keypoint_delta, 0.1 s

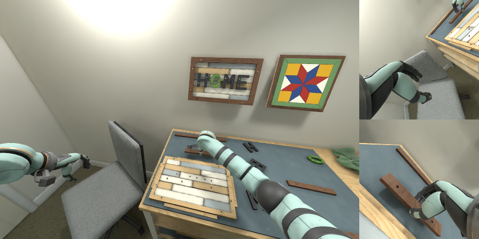R 127 560 516, 0 100 0, 17 0 98, 21, tips 13 22 105, 18 55 105, 3 55 105. L -369 413 276, 0 100 0, -17 0 -98, 41, tips 13 -12 105, 18 -66 105, 3 -66 106. Base. Head 0 27. Camera 621, 0 54 84, 100 0 0

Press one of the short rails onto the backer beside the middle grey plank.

R481500489507499514494499486t501514497i500493499m500495498 L500500500499500496500500504i500500500 B500500500 E500500
